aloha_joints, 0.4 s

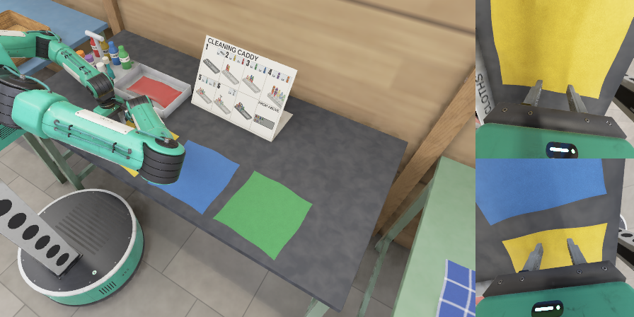R joints 49 78 -83 132 -119 72 -28, 346 -350 46, -1 0 -100, -100 7 1, 50. L joints 62 -2 -95 100 61 -91 8, 361 -152 45, 0 -1 -100, -100 7 0, 51. Torso joints 687. Base. Camera -157 -1048 1008, 52 32 -79, 52 -85 0
[1.076, -0.033, -1.655, 1.741, 1.066, -1.586, 0.146, 0.46, 0.853, 1.360, -1.449, 2.307, -2.080, 1.255, -0.481, 0.46, 0.687, 0.000, 0.000, 0.000]

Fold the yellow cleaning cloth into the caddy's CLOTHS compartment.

[1.055, -0.032, -1.678, 1.705, 1.049, -1.559, 0.116, 0.46, 0.870, 1.335, -1.514, 2.268, -2.113, 1.216, -0.474, 0.46, 0.686, 0.000, 0.000, 0.000]
